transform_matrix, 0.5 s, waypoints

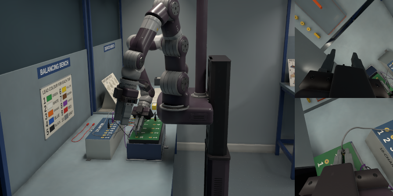R 255 24 149, 17 68 -72, 97 -26 -1, 11. L 246 444 339, 21 14 -97, 58 -82 1, 50. Base. Camera 9 1536 696, 12 -96 -24, -99 -12 -2
right matrix: 0.190 0.967 0.171 0.255 0.692 -0.256 0.675 0.024 0.696 -0.010 -0.718 0.149; gripper: 0.011
left matrix: 0.787 0.578 0.215 0.246 0.561 -0.816 0.138 0.444 0.255 0.012 -0.967 0.339; gripper: 0.050
base: 0.000 0.000 0.000

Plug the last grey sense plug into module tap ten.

right matrix: 0.191 0.967 0.172 0.256 0.695 -0.256 0.672 0.024 0.693 -0.009 -0.721 0.133; gripper: 0.000
left matrix: 0.788 0.578 0.214 0.246 0.561 -0.816 0.138 0.445 0.254 0.011 -0.967 0.339
